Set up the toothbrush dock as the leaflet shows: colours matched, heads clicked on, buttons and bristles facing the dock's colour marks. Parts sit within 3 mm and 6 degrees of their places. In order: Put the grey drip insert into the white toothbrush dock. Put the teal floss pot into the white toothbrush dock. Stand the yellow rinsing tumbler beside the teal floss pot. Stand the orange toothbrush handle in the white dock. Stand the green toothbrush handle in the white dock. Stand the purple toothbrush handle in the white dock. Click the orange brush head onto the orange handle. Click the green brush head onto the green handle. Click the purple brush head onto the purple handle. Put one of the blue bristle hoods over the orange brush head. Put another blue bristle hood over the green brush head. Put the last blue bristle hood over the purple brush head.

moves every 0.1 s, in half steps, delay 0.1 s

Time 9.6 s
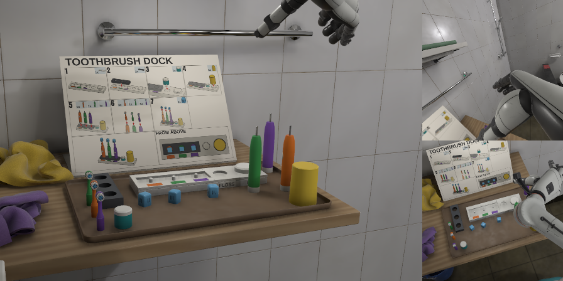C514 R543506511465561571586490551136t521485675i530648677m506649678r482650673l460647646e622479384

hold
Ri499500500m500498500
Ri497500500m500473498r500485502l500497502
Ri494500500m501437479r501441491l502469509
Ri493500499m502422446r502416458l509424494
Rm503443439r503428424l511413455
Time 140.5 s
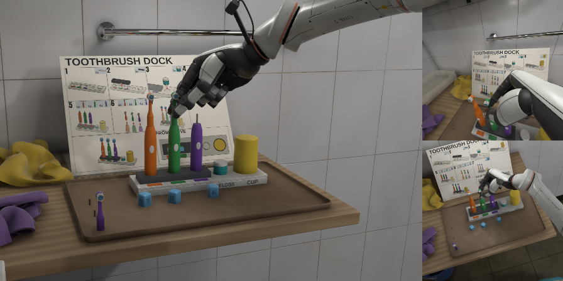C514 R483551511440575474461501592000t523550677i524579679m509564589r485561579l468559572e591488411

Rt499492499i498511499m500499506r500497504l501498503
Rt499487499i498517499r501496505l501498504
R501498498t499487500i498516500m500499511r500497509l501497508
Rt499493500i499509500r500499505l501499505
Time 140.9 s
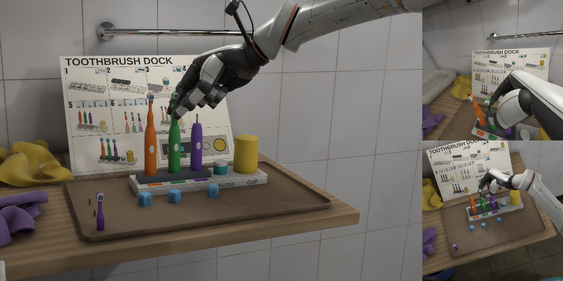C514 R483551511440575474461502592016t522540676i522592677m509563595r486558584l469557576e591488411

Rm500501505r500500503
Rm500500503r500500503l501500502
Ri500499500m500500503r500499504l500500502
Rm500499504r500500503l500500502
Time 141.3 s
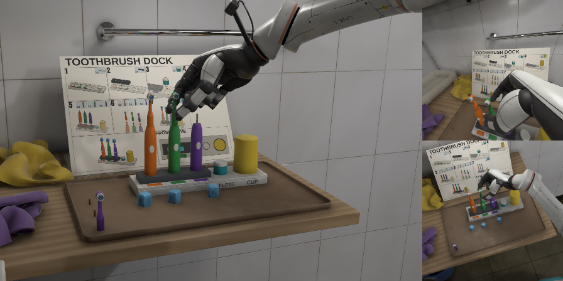C514 R483551511440575474462502592023t521536676i522598678m509562602r486557589l469556581e591488411

R501484498r500500503l500500503
R501462498
R500440486502498501500r500500502
R496426466501492503500l501499501
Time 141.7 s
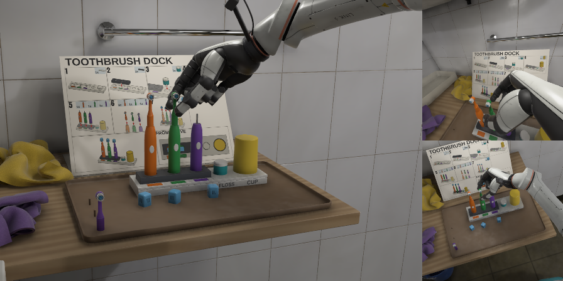C514 R483546511440575474462501592023t521536676i522597678m509561605r486557593l469556584e592487410

R494434441498488503500
R491456417497486505500
R488480403497484505500
R486490399496482507500
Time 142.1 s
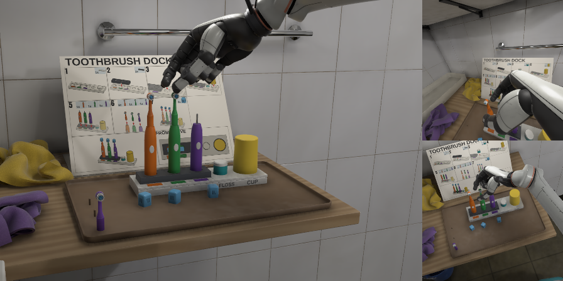C514 R481534496440573468454501589022t521536676i522597678m509561605r486557594l470555585e597487401

R483504402496482507500
R477524408497484505500
R468548421497486505500
R463570440495488504500
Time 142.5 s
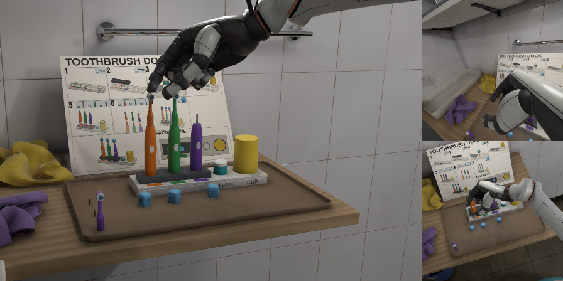C514 R477536475441570460444500583022t521536676i522597678m509561605r486557594l470555585e603488396

R463584458496492502500
R462590467
R464592471
R465590474
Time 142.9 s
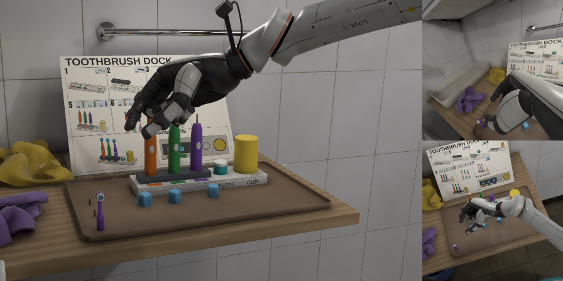C514 R469552465443569455440501580022t521536676i522597678m509561605r486557594l470555585e601487398

R468582476
R473570479
R479556484
R485540490
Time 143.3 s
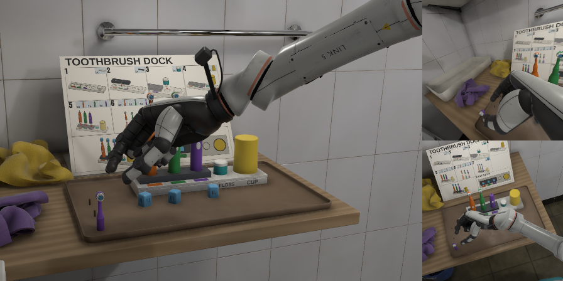C514 R461571459443569455439501579022t521536676i522597678m509561605r486557594l470555585e594487405

R490524493
R498508496
R503502499
hold
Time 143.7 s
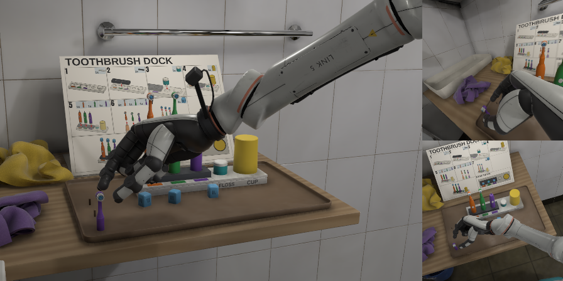C514 R459576458442569455440501580022t521536676i522597678m509561605r486557594l470555585e592487406

hold
hold
R495514497
R489528491
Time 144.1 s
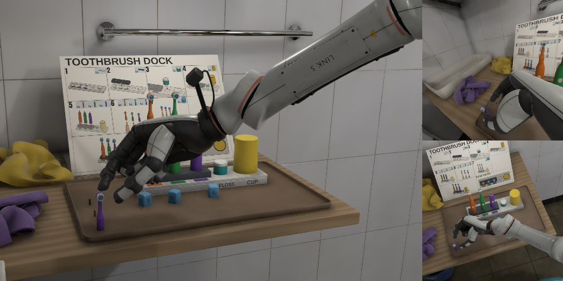C514 R459577458442569456440501580022t521536676i522597678m509561605r486557594l470555585e592487406

R486536488
R486532488
R489526491
R493518493
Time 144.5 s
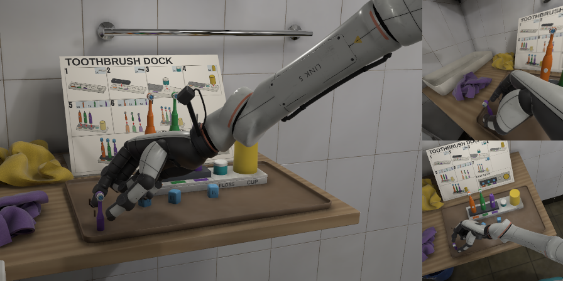C514 R456584455443569455440501580022t521536676i522597678m509561605r486557594l470555585e588488409

R498508496
R501502498
hold
hold
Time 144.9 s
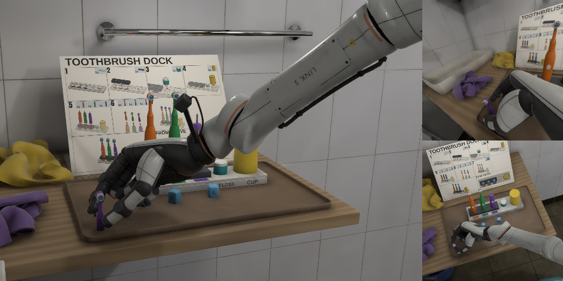C514 R455586455442569456440501580022t521536676i522597678m509561605r486557594l470555585e587488410

Rt500502500i500499500
Rt500504500i500497500
Rt500504500
Rt500504500i500496500
Rt500504500i500496500
hold
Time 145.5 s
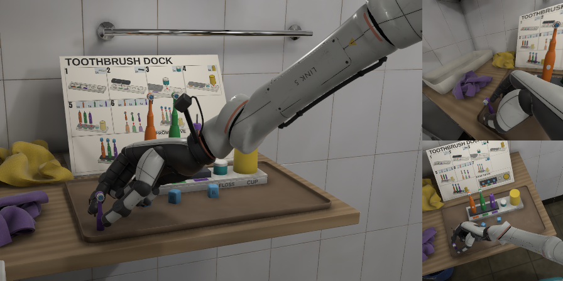C514 R455586455442569456440501580017t522540676i522595678m509561605r486557594l470555585e587488410

Rt500503500i500496500
Rt500503500i500496500
Rt500503500i500496500
Rt500503500i500496500
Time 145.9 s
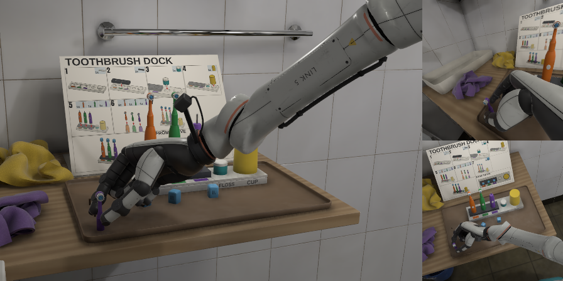C514 R455586455442569456440501580010t522544676i522589678m509561605r486557594l470555585e587488410

Rt499504500i500496500
Ri500496500
Rt499504500i500495500
Rt500504500i500495500
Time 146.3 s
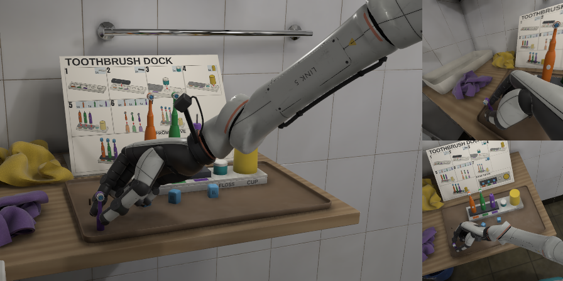C514 R455586455442569456440501580003t521548676i522585678m509562605r486557594l470555585e587488410

Rt500504500i500495500
Rt500504500i500495500
Rt501500500i500499500
Rt501503498i501496498m500500499r500500498l500501498
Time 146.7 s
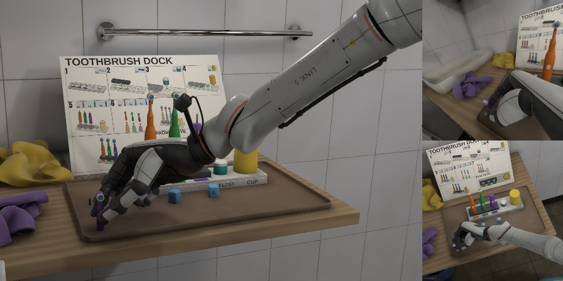C514 R455586455442569456440501580000t521552677i523580679m509562605r486557594l470555585e587488410

Rt501504498i501496498m500500496r500500496l501500496
Rt500506498i501494498m500499495r500500496l501501496
Rt500506499m500500495r500500496l501501496
Rm500500495r500500496l500501496
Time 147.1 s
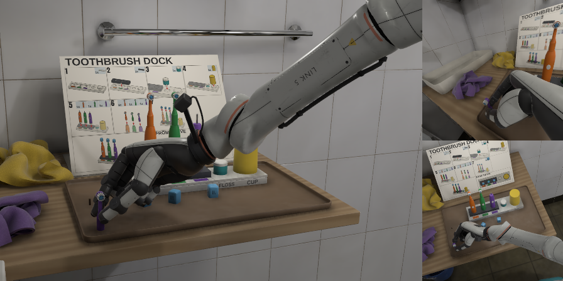C514 R455586455442569456440501580000t522552676i523580678m509562602r486557590l470556581e587488410

Rm500500496r500500496
R502494501m500500496r500501496l500501497
R503472502m500501496
R512448503r500502498l500501498
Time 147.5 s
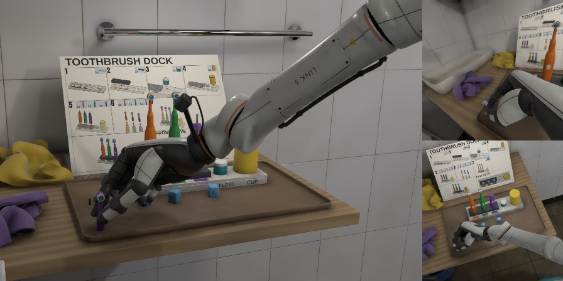C514 R455585455442569455440501580000t521552676i523579678m509562596r486557585l470557577e588488409

R539436514
R567438526m500500499r499502498
R588444534
R594452536
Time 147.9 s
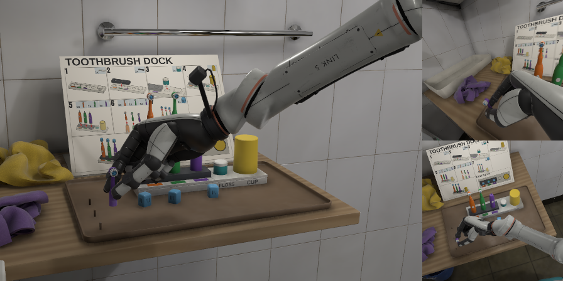C514 R463574458442568456440501580000t521552676i523579678m509563594r486559583l469558575e596487403

R595456537
R593458541
R587456551
R576454563
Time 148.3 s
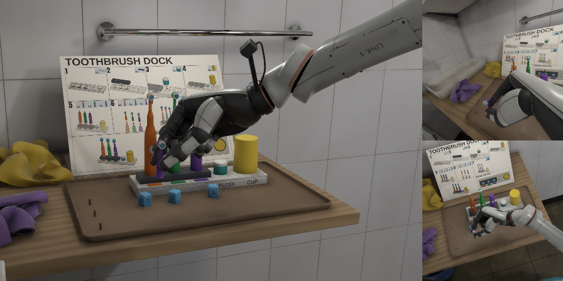C514 R483563466441568456441501580000t521552676i523579678m509563593r485560583l469558575e604488393

R554454577
R533456592
R514458598
R504458602500500500500
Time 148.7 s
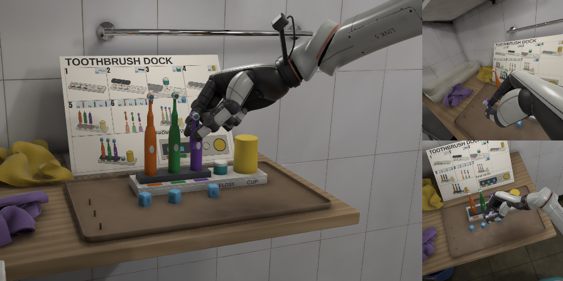C514 R495553483442568456440501580000t521552676i523579678m509563593r485560583l469558575e599487396

R501460599500502500500
R501462597
R501470582
R502478569
